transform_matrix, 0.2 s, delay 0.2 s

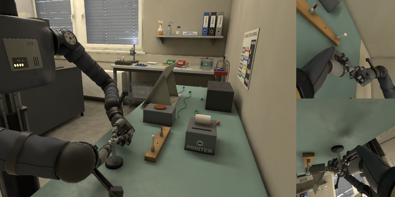R 532 -45 931, -12 99 -1, -59 -8 -80, 3, tips 14 38 124, 25 57 125, 6 55 125, -10 41 57, -21 41 52. L 523 21 929, 24 -97 0, -82 -20 53, 4, tips 15 -37 124, 24 -55 126, 6 -57 125, -10 -43 56, -22 -42 50. Camera 853 -439 1244, -41 86 -29, 90 44 2
right matrix: 0.798 -0.591 -0.118 0.532 0.087 -0.081 0.993 -0.045 -0.597 -0.802 -0.013 0.931; gripper: 0.003; thumb: 0.014 0.038 0.124; index: 0.025 0.057 0.125; middle: 0.006 0.055 0.125; ring: -0.010 0.041 0.057; little: -0.021 0.041 0.052
left matrix: 0.511 -0.824 0.243 0.523 0.132 -0.205 -0.970 0.021 0.849 0.528 0.004 0.929; gripper: 0.004; thumb: 0.015 -0.037 0.124; index: 0.024 -0.055 0.126; middle: 0.006 -0.057 0.125; ring: -0.010 -0.043 0.056; little: -0.022 -0.042 0.050

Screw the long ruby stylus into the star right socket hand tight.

right matrix: 0.857 -0.500 -0.124 0.532 0.102 -0.071 0.992 -0.045 -0.505 -0.863 -0.010 0.930; gripper: 0.007; thumb: 0.014 0.035 0.124; index: 0.024 0.060 0.126; middle: 0.006 0.058 0.125; ring: -0.010 0.040 0.058; little: -0.021 0.041 0.053
left matrix: 0.514 -0.822 0.245 0.523 0.129 -0.209 -0.969 0.022 0.848 0.530 -0.001 0.927; gripper: 0.000; thumb: 0.016 -0.050 0.120; index: 0.022 -0.048 0.123; middle: 0.006 -0.051 0.123; little: -0.021 -0.041 0.051
